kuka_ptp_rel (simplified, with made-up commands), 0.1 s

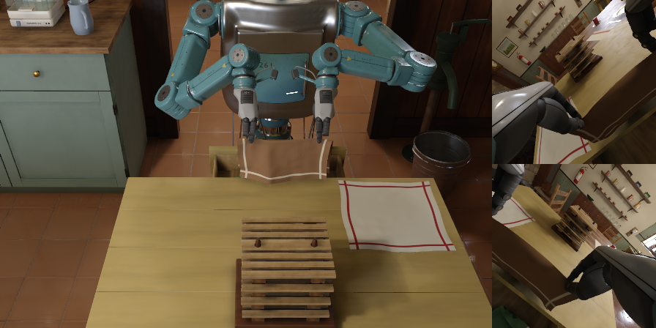R joints 65 21 -46 123 26 -115 57, 508 -98 953, 7 0 -100, 100 0 7, 0, tips 16 40 123, 18 54 124, 6 45 63. L joints 89 33 -73 123 46 -99 79, 510 97 956, 6 0 -100, -100 1 -6, 0, tips 15 -38 125, 17 -52 126, 6 -45 63. Torso joints 228. Base. Camera 1661 -116 1779, -78 0 -62, 0 100 0

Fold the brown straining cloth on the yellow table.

R: PTP_REL {A1 0.72, A2 0.91, A3 -1.22, A4 -1.00, A5 1.37, A6 1.35, A7 1.02}
L: PTP_REL {A1 -0.42, A2 -0.09, A3 -0.23, A4 -1.00, A5 0.06, A6 0.71, A7 -0.50}
L: GRIP(0.1)
